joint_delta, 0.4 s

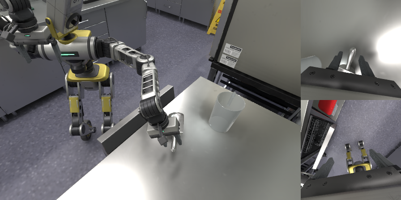R joints 153 4 -112 72 -27 99 -120, 341 17 1181, 0 0 -100, 0 -100 0, 110. L joints 100 43 -94 45 -112 91 -9, 588 510 953, 12 42 -90, -12 -89 -43, 50. Torso joints 310. Camera 930 402 1558, -69 4 -72, 4 100 1

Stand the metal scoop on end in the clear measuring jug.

R499500500499500500500500 L492486498470502496485494
